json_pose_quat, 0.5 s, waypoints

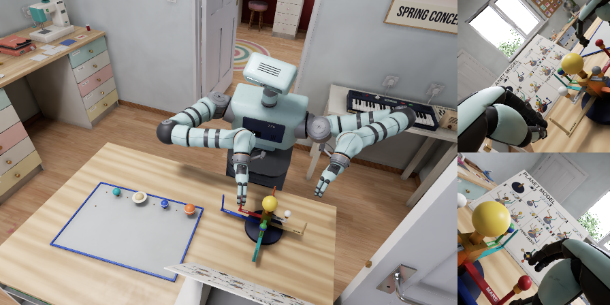R 539 6 132, 32 11 -94, 93 14 33, 53, tips 13 7 104, 20 72 106, 5 72 105. L 469 256 172, 33 -11 -94, -90 28 -34, 0, tips 13 -35 104, 20 -42 105, 5 -41 105. Base. Camera 1153 86 888, -72 -17 -67, -28 96 7
{"right": {"position": [0.539, 0.006, 0.132], "rotation": [0.085, 0.639, 0.750, 0.149], "gripper": 0.053, "thumb": [0.013, 0.007, 0.104], "index": [0.020, 0.072, 0.106], "middle": [0.005, 0.072, 0.105]}, "left": {"position": [0.469, 0.256, 0.172], "rotation": [0.103, -0.582, 0.794, -0.142], "gripper": 0.000, "thumb": [0.013, -0.035, 0.104], "index": [0.020, -0.042, 0.105], "middle": [0.005, -0.041, 0.105]}, "base": [0.000, 0.000, 0.000]}

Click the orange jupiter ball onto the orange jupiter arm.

{"right": {"position": [0.539, 0.002, 0.160], "thumb": [0.013, 0.006, 0.104]}, "left": {"position": [0.469, 0.255, 0.171], "rotation": [0.103, -0.582, 0.794, -0.141], "thumb": [0.013, -0.038, 0.103], "index": [0.019, -0.040, 0.104], "middle": [0.005, -0.039, 0.104]}}
